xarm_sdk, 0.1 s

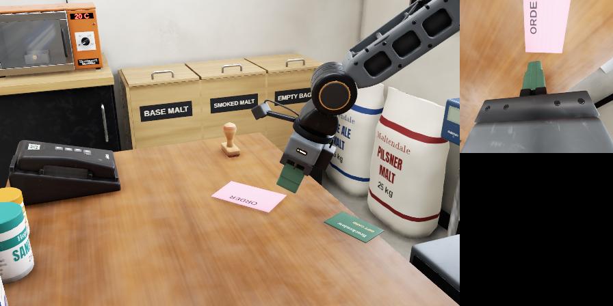R 289 386 59, 22 28 -94, 78 -63 -1, 0. Camera -366 703 419, 88 -28 -39, -31 -95 -2
arm.set_servo_cartesian([288.6, 386.5, 58.9, -179.6, -20.5, 50.9])
arm.set_gripper_position(0)

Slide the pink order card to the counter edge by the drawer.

arm.set_servo_cartesian([327.2, 418.1, 53.7, -179.9, -21.2, 49.0])
arm.set_gripper_position(11)
